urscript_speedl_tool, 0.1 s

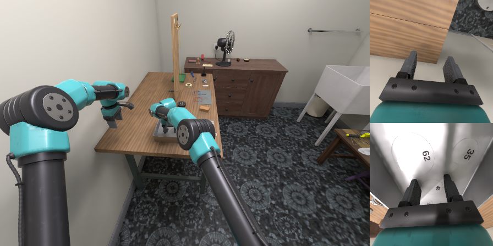R -97 676 754, 0 100 3, -100 0 -7, 52. L -372 526 654, 0 100 1, -9 1 -100, 60. Camera 692, 0 63 77, 100 0 0

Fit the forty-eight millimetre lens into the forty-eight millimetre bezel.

speedl(in_tool([0.000, 0.000, 0.000, 0.00, 0.00, 0.00]), a=5) # right
rq_move(124) # right
speedl(in_tool([0.000, 0.000, 0.000, 0.00, 0.00, 0.00]), a=5) # left
rq_move(92) # left
